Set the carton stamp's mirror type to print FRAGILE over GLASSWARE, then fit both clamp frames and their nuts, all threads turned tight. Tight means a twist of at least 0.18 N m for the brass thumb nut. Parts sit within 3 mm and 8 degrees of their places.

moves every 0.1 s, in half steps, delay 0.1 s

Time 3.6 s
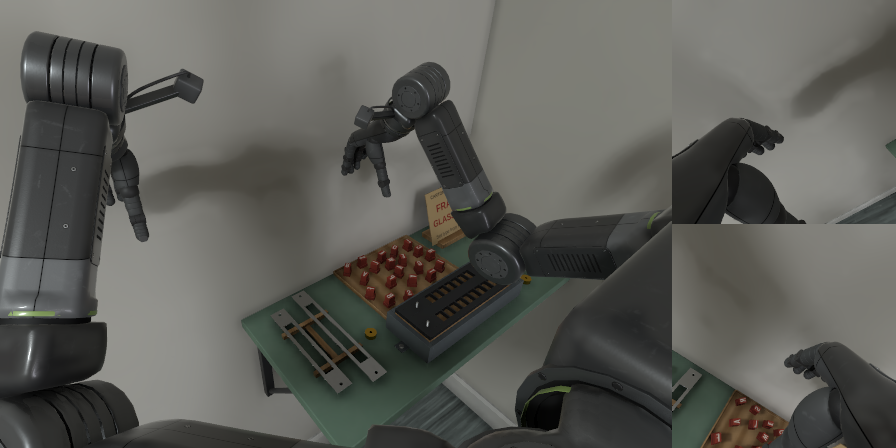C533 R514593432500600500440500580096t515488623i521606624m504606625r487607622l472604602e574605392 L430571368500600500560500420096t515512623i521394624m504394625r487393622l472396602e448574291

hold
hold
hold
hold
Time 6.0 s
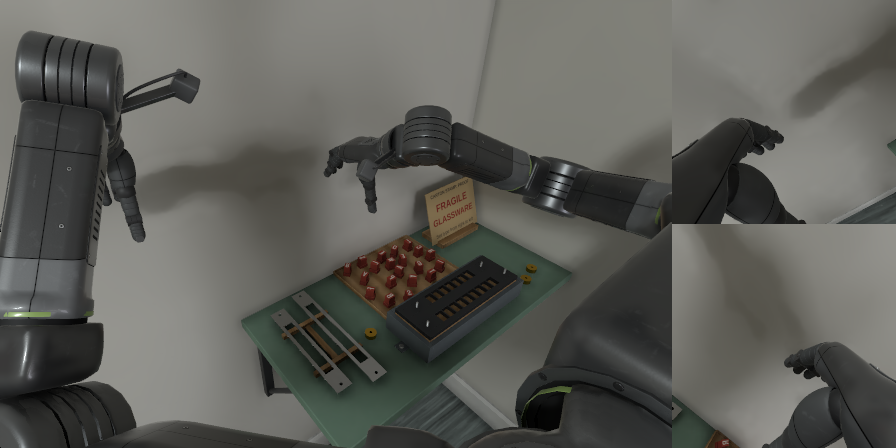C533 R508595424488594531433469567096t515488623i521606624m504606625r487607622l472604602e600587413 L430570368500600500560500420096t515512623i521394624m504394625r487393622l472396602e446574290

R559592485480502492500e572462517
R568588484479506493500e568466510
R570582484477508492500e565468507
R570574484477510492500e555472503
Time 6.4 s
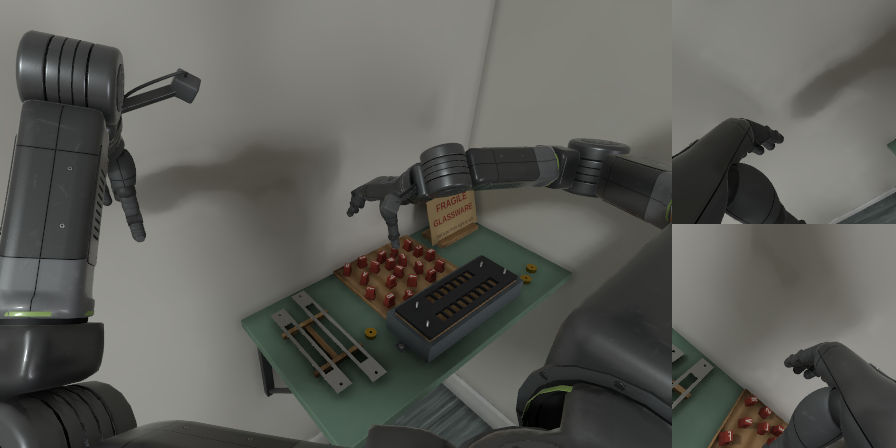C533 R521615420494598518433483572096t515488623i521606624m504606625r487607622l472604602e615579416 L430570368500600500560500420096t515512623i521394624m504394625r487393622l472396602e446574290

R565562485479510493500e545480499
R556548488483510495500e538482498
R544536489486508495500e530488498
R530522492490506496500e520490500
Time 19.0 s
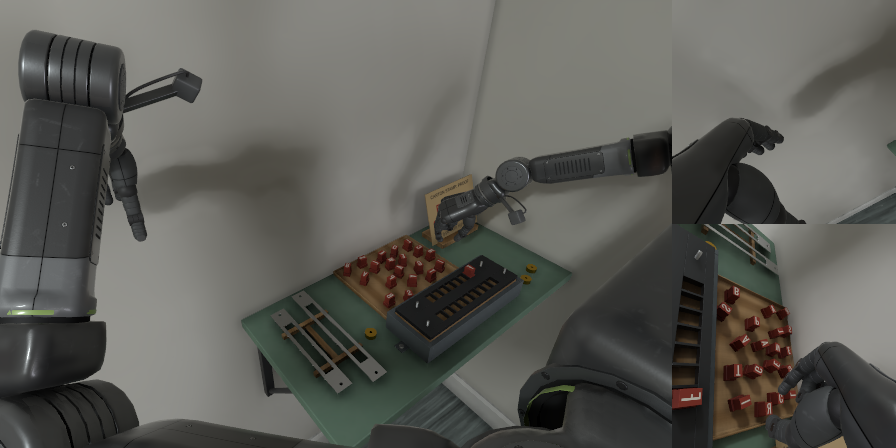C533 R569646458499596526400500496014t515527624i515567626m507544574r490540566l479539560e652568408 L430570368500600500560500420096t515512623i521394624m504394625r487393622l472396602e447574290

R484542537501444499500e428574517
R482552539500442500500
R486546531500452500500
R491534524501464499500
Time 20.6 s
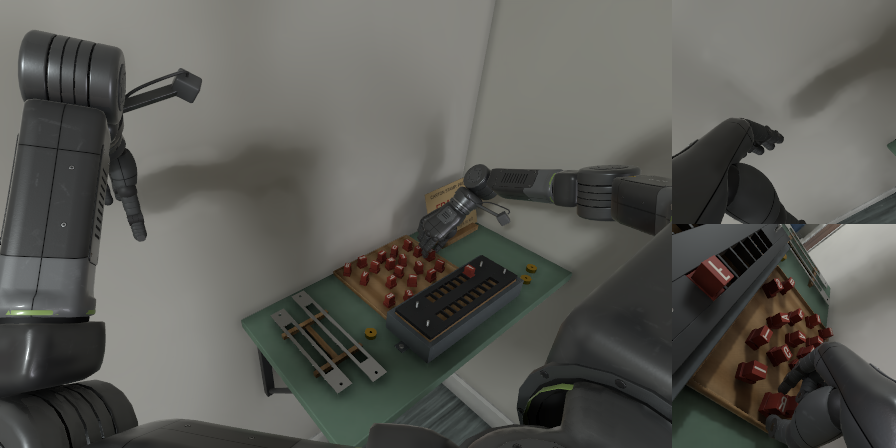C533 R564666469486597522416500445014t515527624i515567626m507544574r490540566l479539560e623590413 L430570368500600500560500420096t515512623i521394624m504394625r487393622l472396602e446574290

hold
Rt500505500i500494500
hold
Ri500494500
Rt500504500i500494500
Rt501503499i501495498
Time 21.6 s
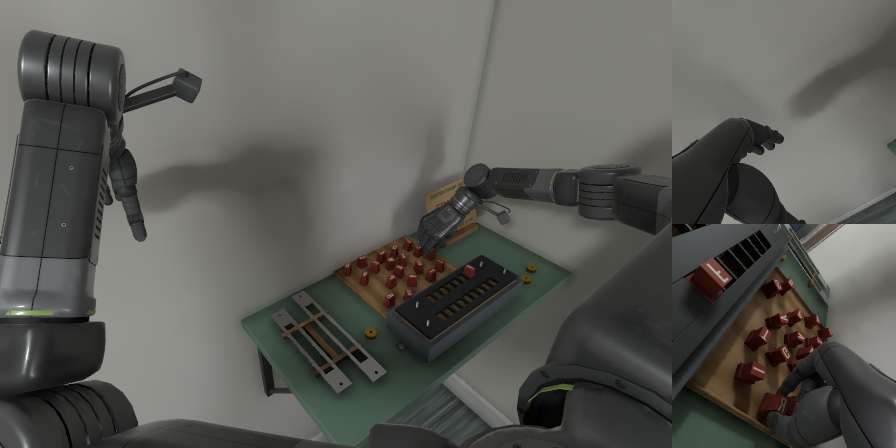C533 R564664469486597522416500446006t515531624i516560625m507544572r490541564l479539558e624589413 L430570368500600500560500420096t515512623i521394624m504394625r487393622l472396602e446574290

R504416487500516497500m500500497r500500497e564448503
R508414472499534496500m500500497l500500498e585438495
R510422457497550494500m500500497r500500497l500500498e590438487
R513444449494558494500e577444483
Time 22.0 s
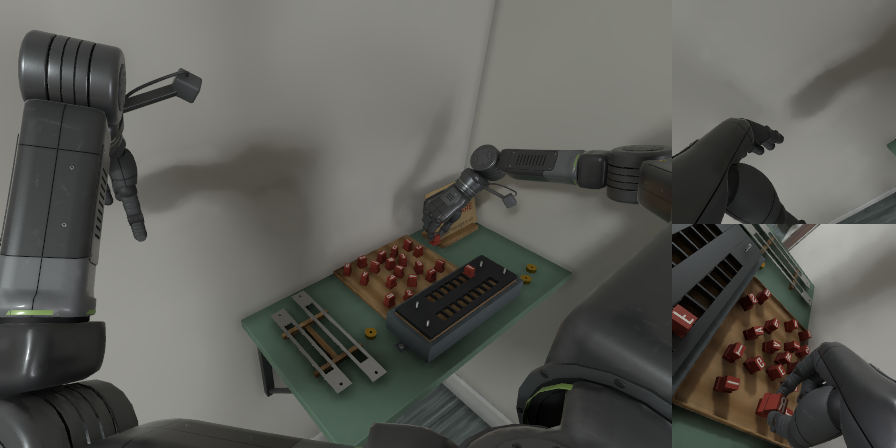C533 R565650467491597523410502456006t515532624i516560625m507544569r490540561l479540555e637579413 L430570368500600500560500420096t515512623i521394624m504394625r487393622l472396602e446574290

R510466449493560496500i502487495m500500497r500501497l500501498e559452482
R509482450493558496500
R509486450493558496500m500500497l500501498
R510492452491560497500m500500497r500501498
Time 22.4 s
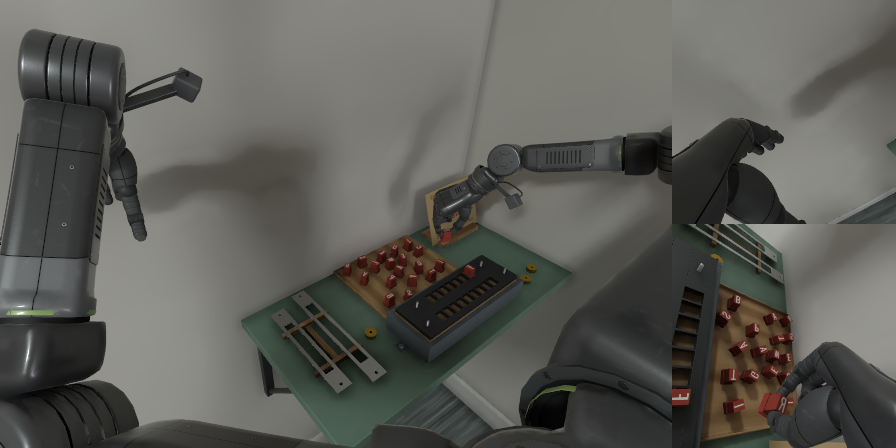C533 R568641457504598521400505497006t515532624i516560625m507544566r490541558l479540553e651569409 L430570368500600500560500420096t515512623i521394624m504394625r487393622l472396602e446574290

R513496452491560497500
R515498450491562497500e522514485
R516500446490572499500i502487496m500501500r499502499l500501499e520526485
R519506443489580500500e508522491
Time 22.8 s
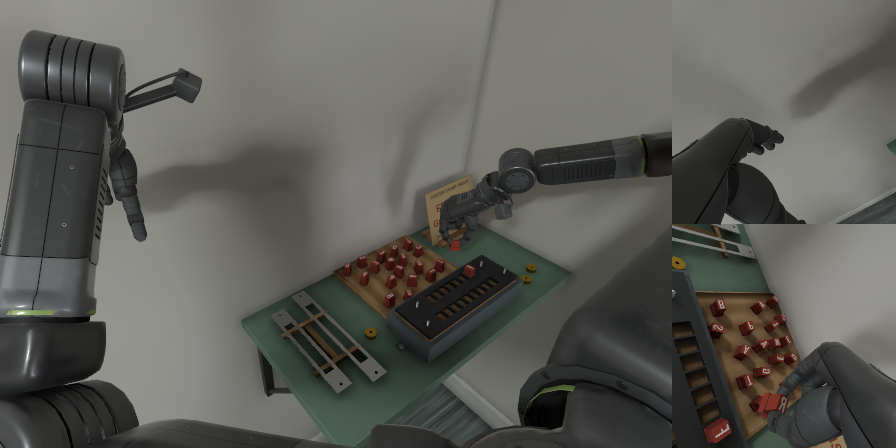C533 R571641446513598511408508538006t515532624i516560625m507544563r490542556l478541551e657568406 L430570368500600500560500420096t515512623i521394624m504394625r487393622l472396602e446574290

R515520453492568500500e499518499
R511538466494550500500
R507542479496528501500
R503532491
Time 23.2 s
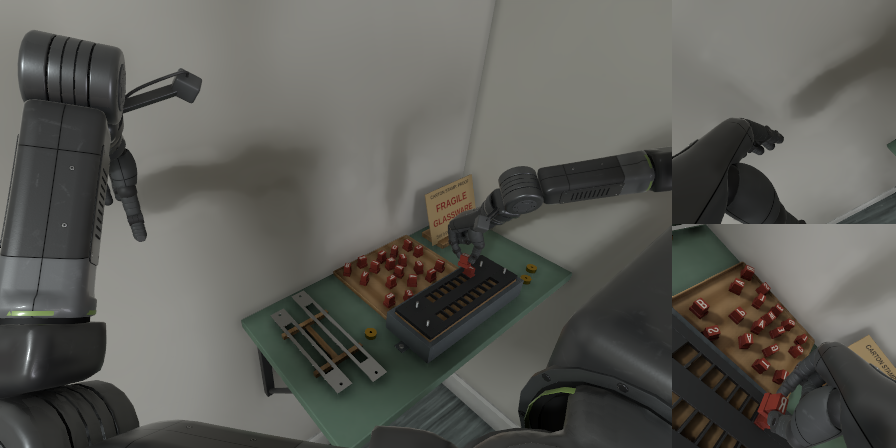C533 R574646436515599498436512576006t515532624i515561625m507545563r490543556l478542551e658572405 L430570368500600500560500420096t515512623i521394624m504394625r487393622l472396602e446574290

R501518496500502500500
hold
hold
hold
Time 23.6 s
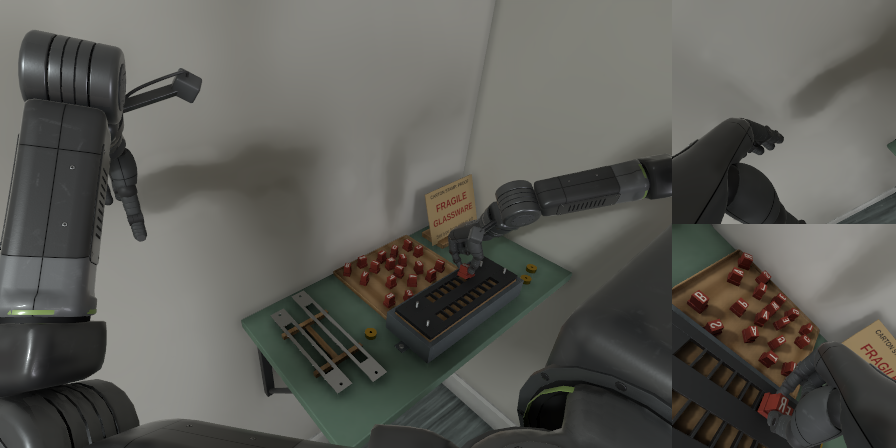C533 R575650435515599497439512579006t515532624i515561625m507545563r490543556l478542551e657574405 L430570368500600500560500420096t515512623i521394624m504394625r487393622l472396602e446574290

R500498500
R499504501501502499500
R499508501501504496500
R499508501501504496500
R500504503
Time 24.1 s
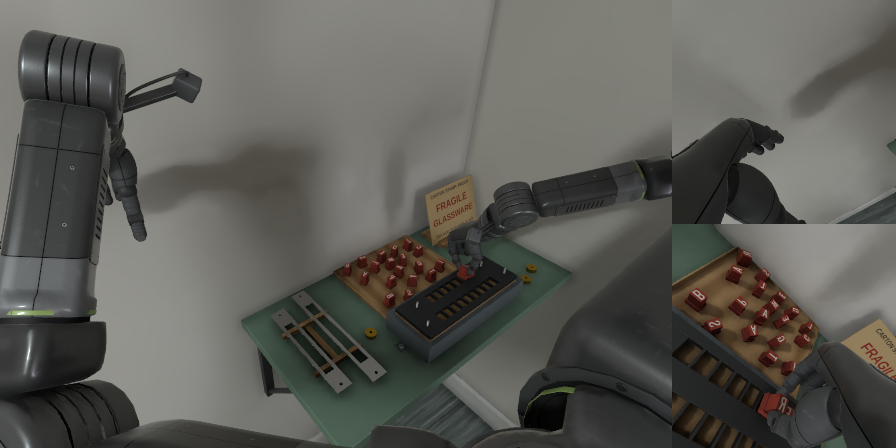C533 R575651435516599497441512580006t515532624i515561625m507545563r490543556l478542551e656575406 L430570368500600500560500420096t515512623i521394624m504394625r487393622l472396602e446574290

R503502503504500499500
R501502496520500494500
R498504487535500489500
R496506487534500491500
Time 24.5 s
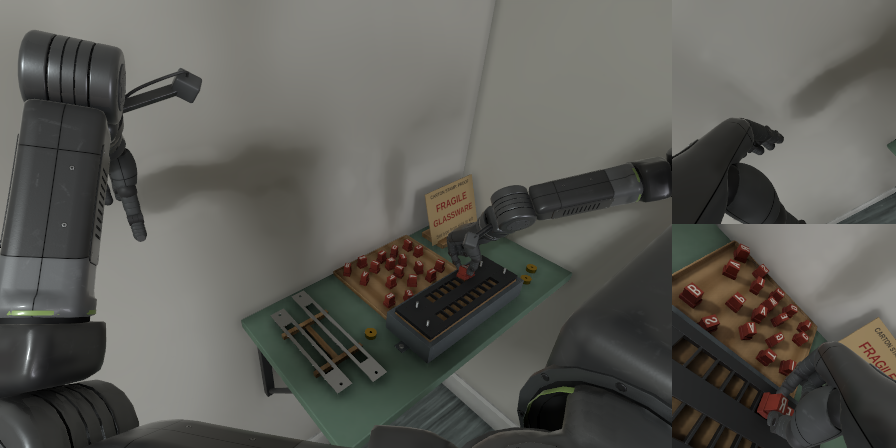C533 R575652436519598502442509581006t515531624i516560625m507545563r490543556l478542551e655576406 L430570368500600500560500420096t515512623i521394624m504394625r487393622l472396602e446574290

R497508492
R500510494
hold
R500502497
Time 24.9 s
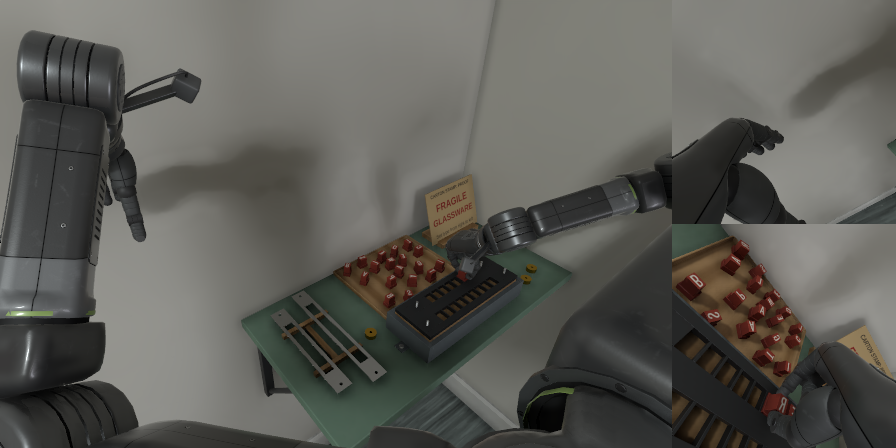C533 R574654435523596517442500581006t515532624i516560625m507545563r490543556l478542551e652579406 L430570368500600500560500420096t515512623i521394624m504394625r487393622l472396602e446574290

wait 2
Rt501509497i501492497
Rt500502500i500498500
Rt500499500i500501500
Rt500499500i500501500
Rt500498500i500502500
R501498499t501498500i500502500
R501488499t501496500i500504500
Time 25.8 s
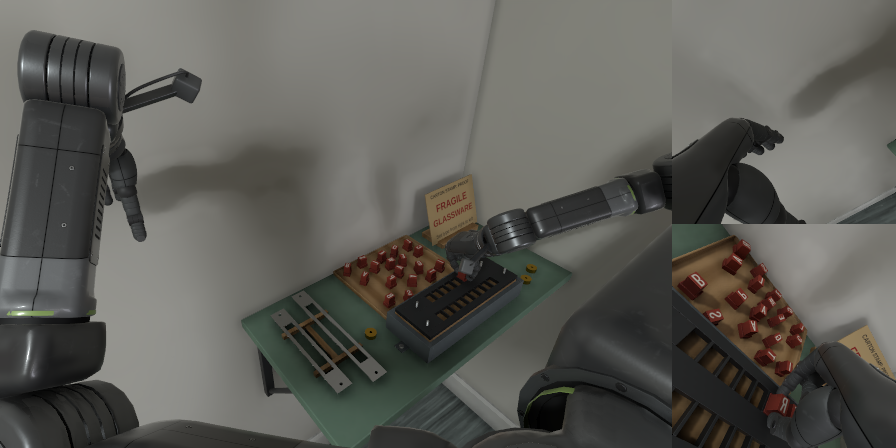C533 R574655435523596517442500581009t514529624i515562625m507545563r490543556l478542551e652580407 L430570368500600500560500420096t515512623i521394624m504394625r487393622l472396602e446574290

R500474500t500497500i499505500
R492454503500498500500t500499500m500500502r500499502l500499501
R480444509500494500500i500502500m500498507r500498506l501498505
R455452521501486501500m500499504r500498504l500498504e478484515
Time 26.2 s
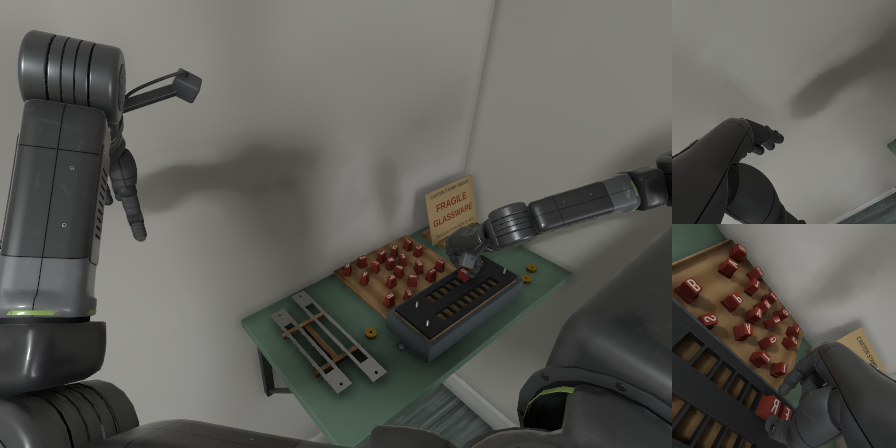C533 R574650435523596516442500581015t515526624i515567625m507545563r490543556l478542551e653578407 L430570368500600500560500420096t515512623i521394624m504394625r487393622l472396602e446574290

R431472531499478501500m499499506r500497504l501498506e457494522
R412502543499472501500m499500505r500498504e438508527
R403530549499468501500m499500505l501499504e426520526
R405554547499470501500m500500502e418528521
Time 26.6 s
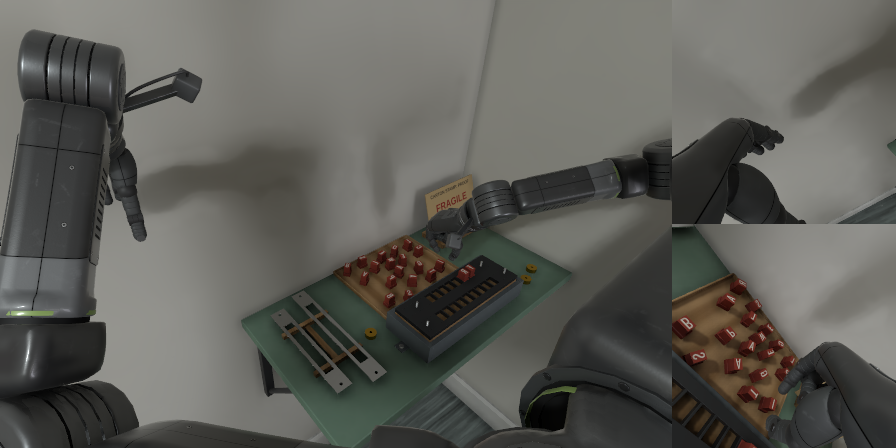C533 R560645442519596519431500572014t515527624i515568625m506543570r490540562l478539557e645577411 L430570368500600500560500420096t515512623i521394624m504394625r487393622l472396602e446574290

R413566541500472503500m500500502r500500502e420532514
R438558530501480501500
R461538518501486501500
R483518506r500501501
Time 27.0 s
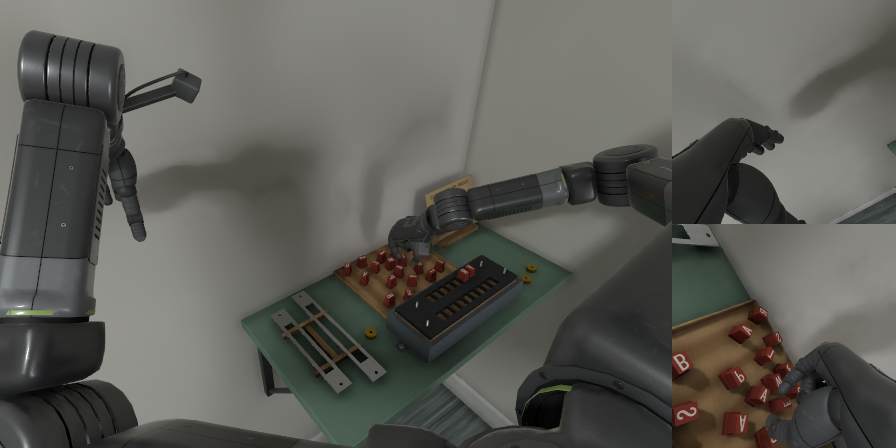C533 R542657451516596521418501557014t515527624i515568625m506543574r490539565l479539559e628583414 L430570368500600500560500420096t515512623i521394624m504394625r487393622l472396602e446574290

hold
hold
hold
R501504501
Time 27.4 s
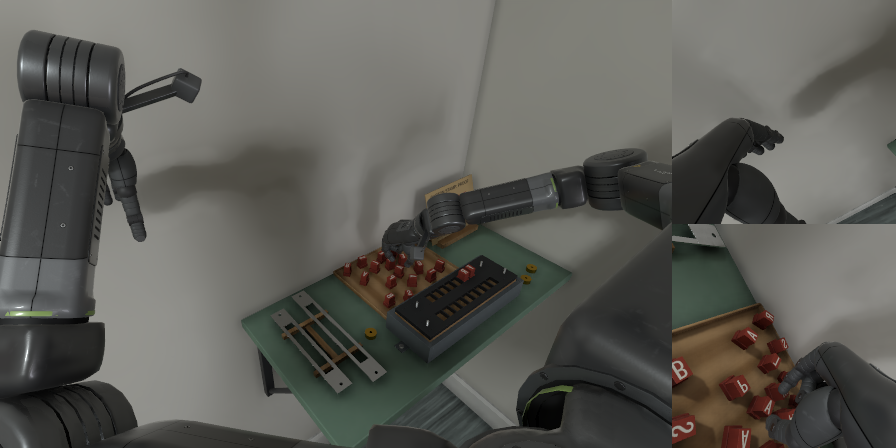C533 R540659452514596522416500555014t515527624i515568625m506543574r490540566l479539559e626584414 L430570368500600500560500420096t515512623i521394624m504394625r487393622l472396602e446574290

R501510501
R500518500
R500520497
R500520497
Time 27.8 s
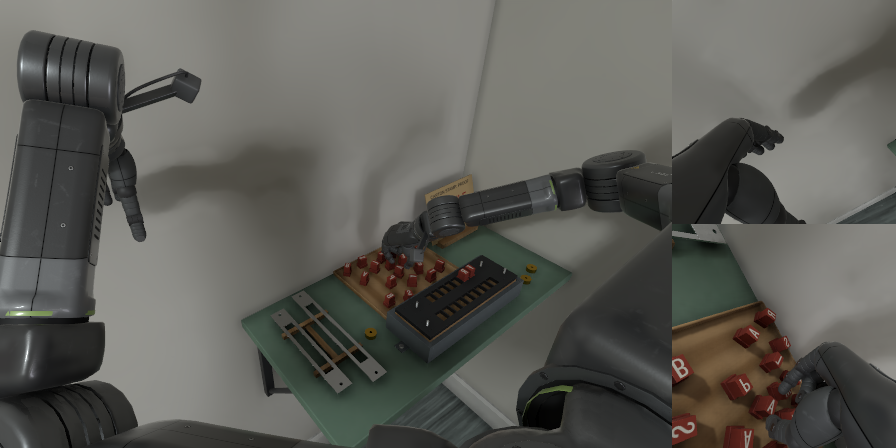C533 R540662452514596522416500555014t515527624i515568625m506543574r490540566l479539559e625585414 L430570368500600500560500420096t515512623i521394624m504394625r487393622l472396602e446574290

R501514499500500500500
R503508500
hold
hold
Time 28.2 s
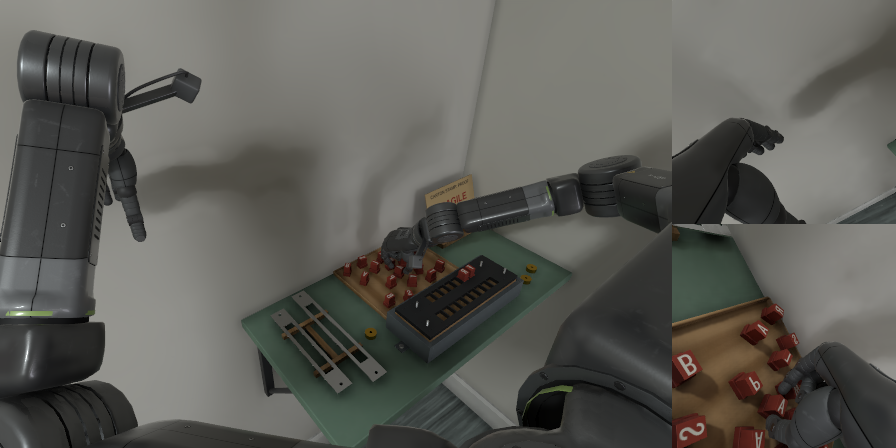C533 R540665452514597522416500555014t515527624i515568625m506543574r490540566l479539559e625587413 L430570368500600500560500420096t515512623i521394624m504394625r487393622l472396602e446574290

hold
Rt500505500i500495500
hold
Ri500495500
Rt500504500i500494500
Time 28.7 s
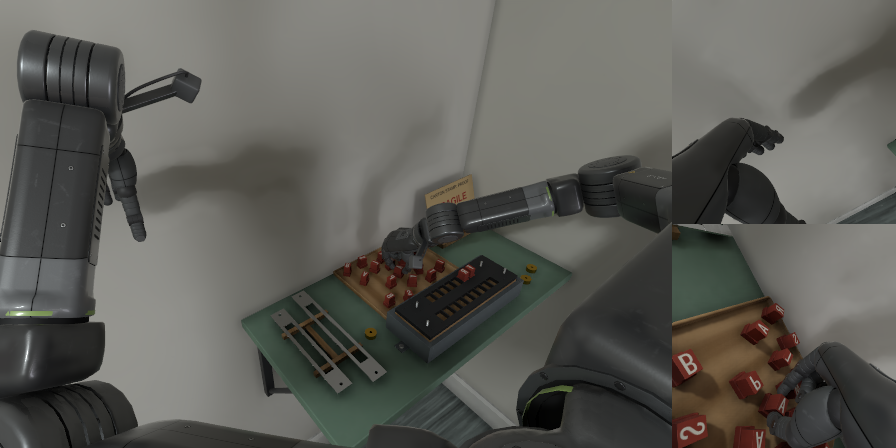C533 R540665452514597522416500555008t515531624i515564626m506543574r490540566l479539559e625587413 L430570368500600500560500420096t515512623i521394624m504394625r487393622l472396602e446574290

Rt500504500i500496500
R501494499t501504499i501495499
R501482499t501509497i501490496m500500497r500500498l500501498
R501466499t501514495i502486494r500500497l501500497
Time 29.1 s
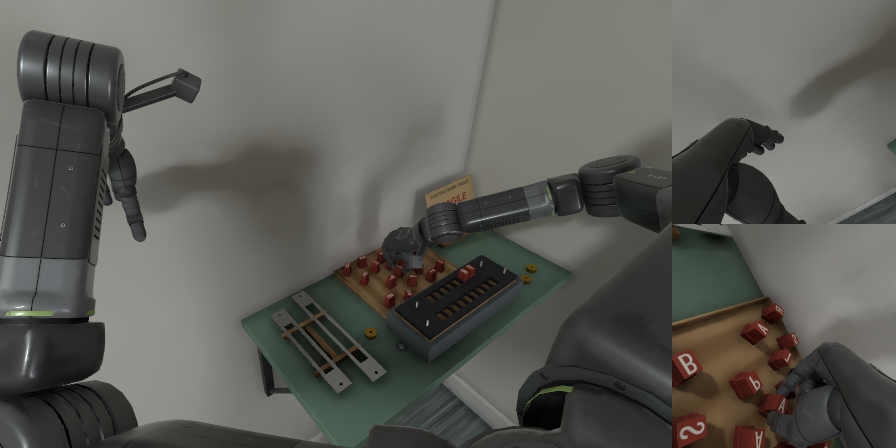C533 R540665452514597522416500555006t515531625i516562626m506543574r490540566l479539559e625587413 L430570368500600500560500420096t515512623i521394624m504394625r487393622l472396602e446574290

R506440497500502500500i502487495m500500497
R513418490497504500500t501515496i502487496m500500497r500500497l501501497
R532410478492510500500m500500497r500500497l501501498e540452505
R553416465489518500500m500500497l500500498
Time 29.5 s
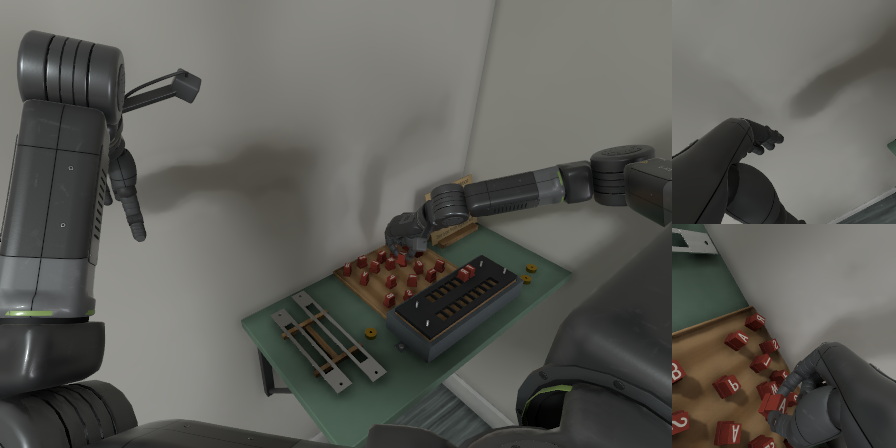C533 R542652451514597520418501557005t515532624i515561625m506544570r490540562l479540556e628582414 L430570368500600500560500420096t515512623i521394624m504394625r487393622l472396602e446574290

R573438453486524500500m500500497r500500497l500500498
R587462445483528500500
R589484442482530502500i503486495m500500497r500501497l500501498
R584502445482528502500
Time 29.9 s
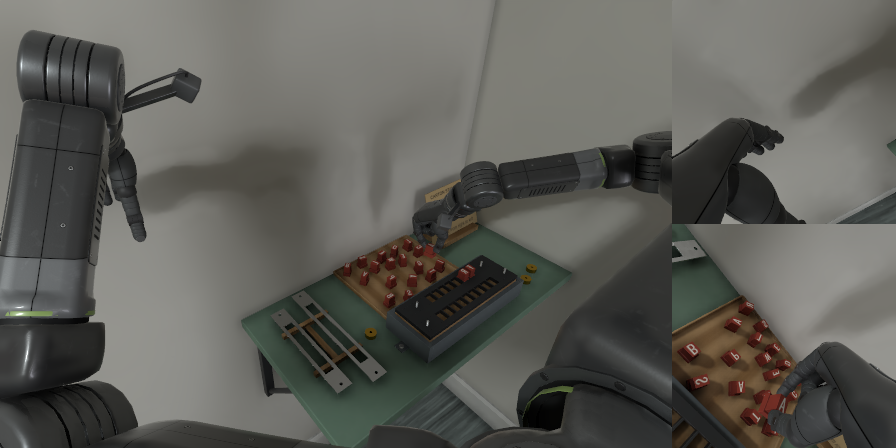C533 R557640440516598507429506570005t515533624i515561625m506544567r490540559l479540553e642575412 L430570368500600500560500420096t515512623i521394624m504394625r487393622l472396602e446574290

R566526458486520500500m500500497l500501498
R543542472492514500500
R522544483494508500500t502514495m500501498r500501499l500501499
R507532493e500504500
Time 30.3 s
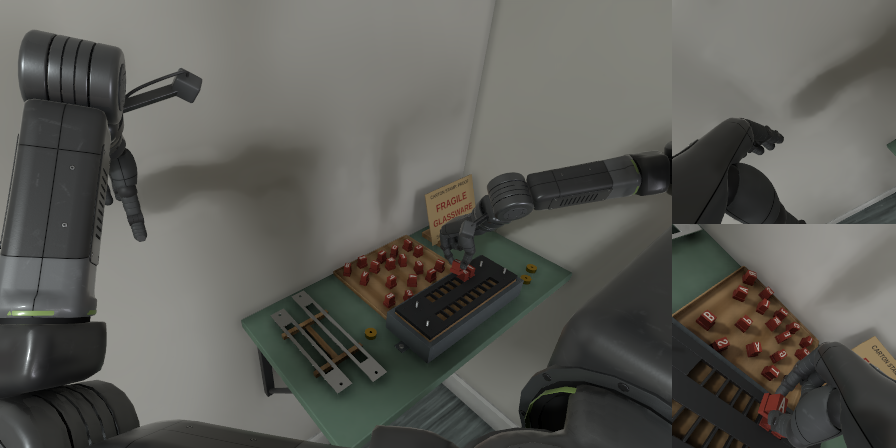C533 R569646432515599497439512578005t515532624i517561625m506544564r490541557l478541551e653574407 L430570368500600500560500420096t515512623i521394624m504394625r487393622l472396602e447574290

R501516499
Rr499501499
hold
hold
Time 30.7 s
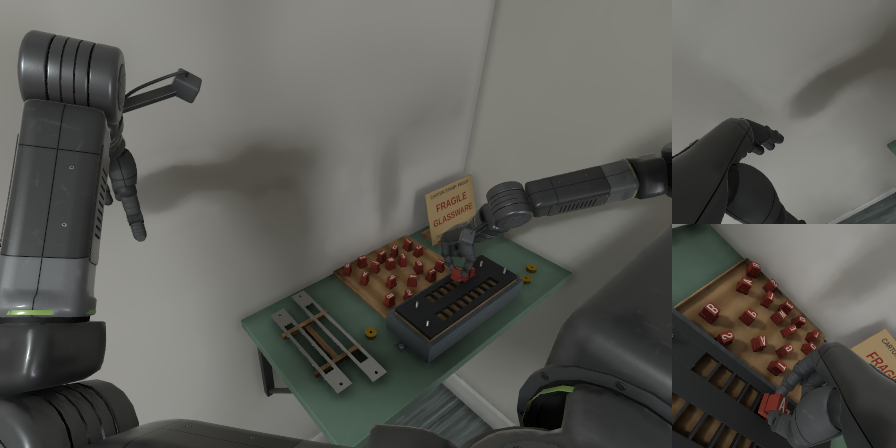C533 R570650432515599496439513579005t515532624i517561625m506545563r490542556l478541551e653575407 L430570368500600500560500420096t515512623i521394624m504394625r487393622l472396602e446574290

R500500497503502500500
R500504497504508499500
R500508497506510497500
R501508499507510496500
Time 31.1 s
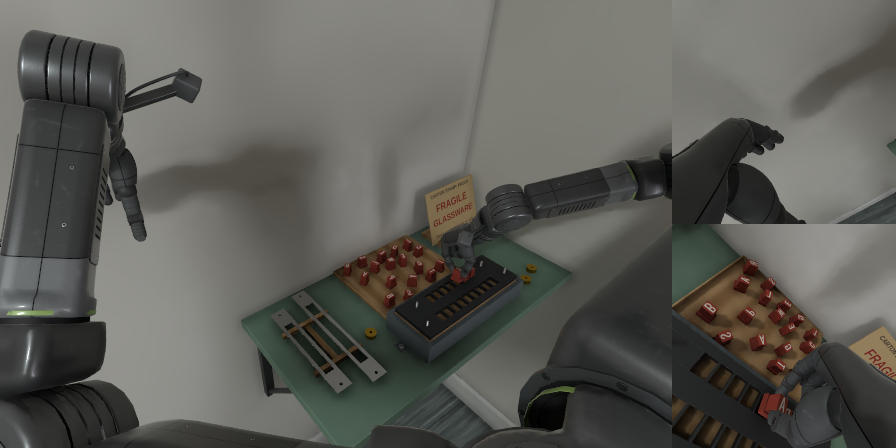C533 R570651432516599497442512581005t515532624i517561625m506545563r490542556l478542551e652575407 L430570368500600500560500420096t515512623i521394624m504394625r487393622l472396602e446574290

R503504503t503514496i501486496r500501500
R501502501507502498500
R500502494520500494500
R498504487532500489500
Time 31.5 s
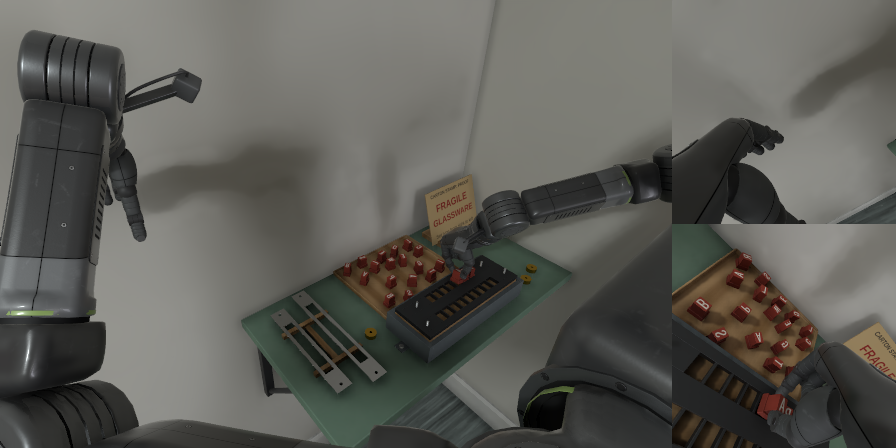C533 R570652433518598502445508583006t515532624i516561626m506545563r490543556l478542551e651577408 L430570368500600500560500420096t515512623i521394624m504394625r487393622l472396602e446574290

R497506489531500491500
R497508492
R500510494
R501508499
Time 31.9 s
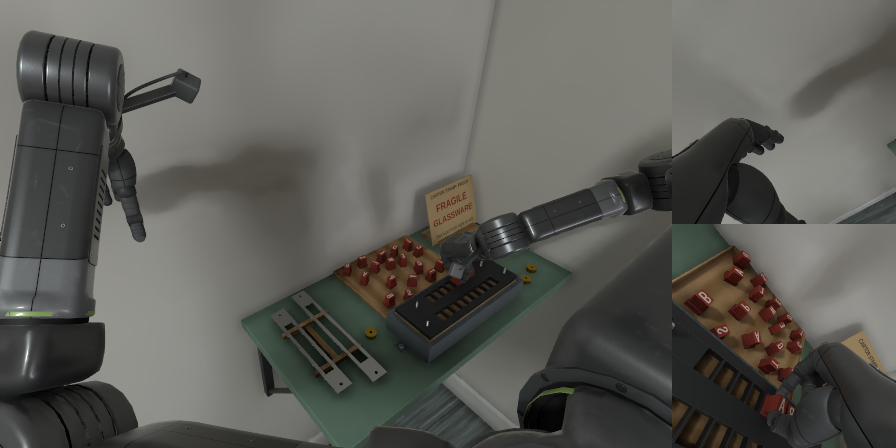C533 R569653431523596518445497584006t515532624i516560626m506545563r490543556l478542551e647581409 L430570368500600500560500420096t515512623i521394624m504394625r487393622l472396602e446574290

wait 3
Rt502510497i501491497
Rt500503499i500497499
Rt500499500i500501500
Rt500499500i500501500
Rt500498500i500502500
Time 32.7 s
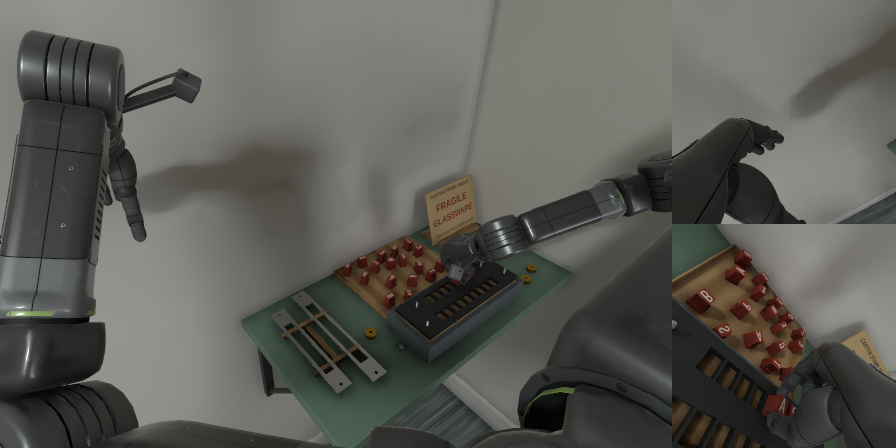C533 R569654431523596518445497584008t515530624i516562626m506545563r490543556l478542551e647581409 L430570368500600500560500420096t515512623i521394624m504394625r487393622l472396602e447574290

Ri500503500
R501494499t501495500i500506500m500500502r500499502l500499501
R500486497t500496500i499505500m500500504l500499503
R500470500t500498500i499503500m500499504r500498506
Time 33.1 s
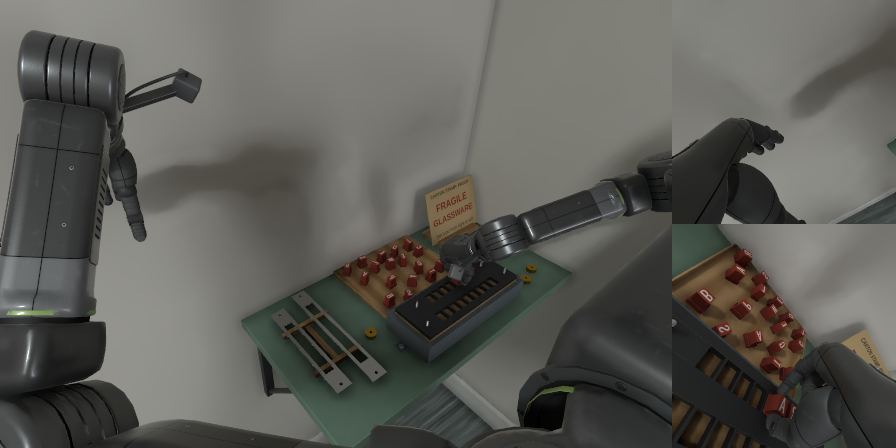C533 R570654431523596518445498584013t515527624i516566626m506545564r490542557l478541551e647581409 L430570368500600500560500420096t515512623i521394624m504394625r487393622l472396602e447574290

R497460506500502503500m500500506r500499504l501499506
R486464523496508507500m500500503l501500504
R474478542492516511500m500500502r500500502l500500503e482490510
R463500564489524517500m500500502r500500502l500500502e466498515
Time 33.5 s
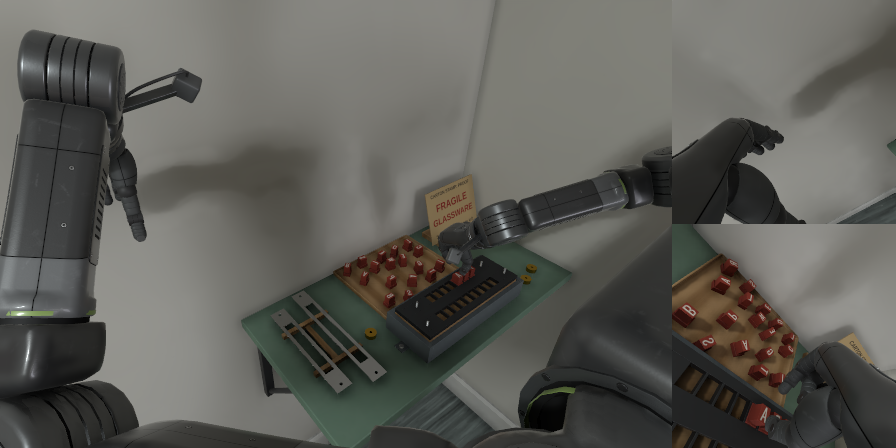C533 R568647434520597515449497586015t515526624i515568626m507544569r490541562l479540557e648579409 L430570368500600500560500420096t515512623i521394624m504394625r487393622l472396602e446574290

R454520580486530523500r500500502
R454542580488530524500m500500502r500500502
R459554572489526523500m500500502r500500502
R470548552495518517500m500500502l501499501
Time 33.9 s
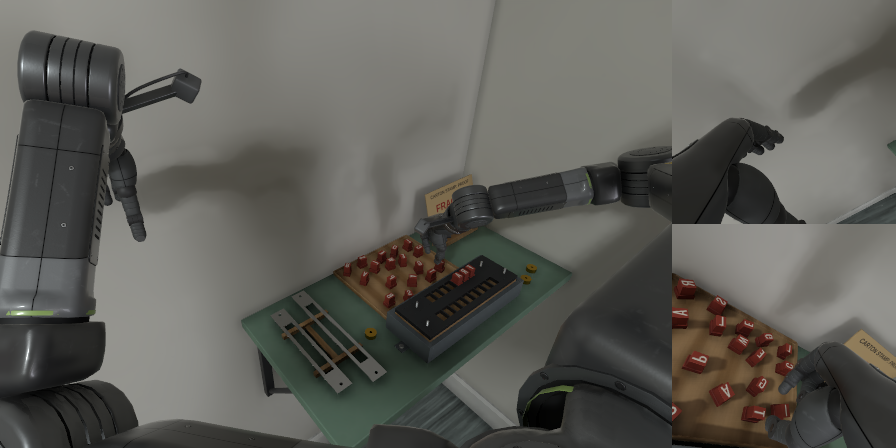C533 R558654450507600503468500595015t515526624i515568626m507544571r490541564l478540559e639581412 L430571368500600500560500420096t515512623i521394624m504394625r487393622l472396602e446574290

R481532532497512511500m500500502
R493514513m500500502r500499501
hold
R501498499501500501500
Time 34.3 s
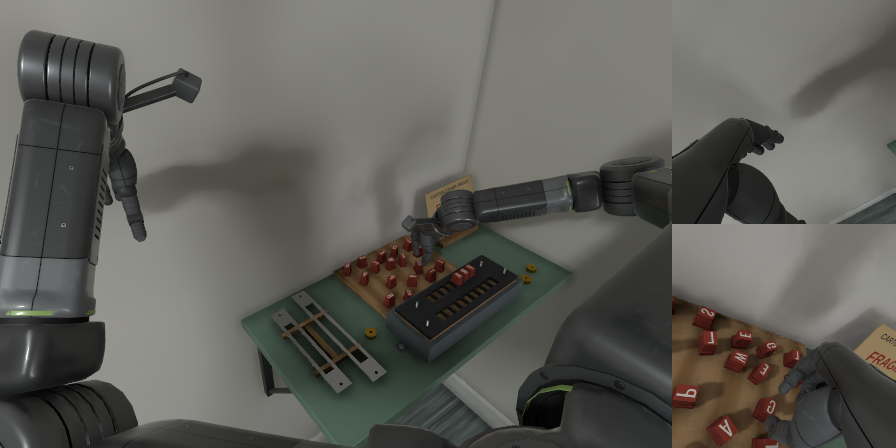C533 R554660456500600500475500597015t515526624i515568626m507544573r490540566l479539560e633586412 L430570368500600500560500420096t515512623i521394624m504394625r487393622l472396602e446574290

hold
hold
R499502499
R499510499
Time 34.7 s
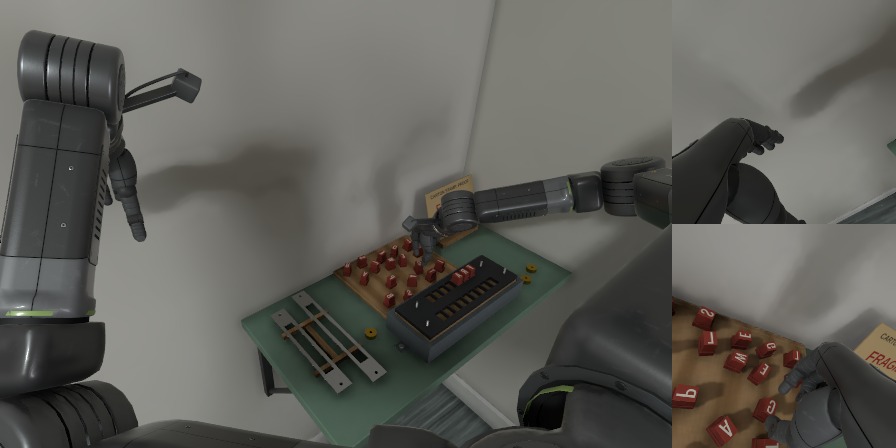C533 R554660456500600500475500597015t515526624i515568626m507544574r490540566l479539560e633586412 L430570368500600500560500420096t515512623i521394624m504394625r487393622l472396602e446574290

R500516497
R501520499
R501520499
R500516497
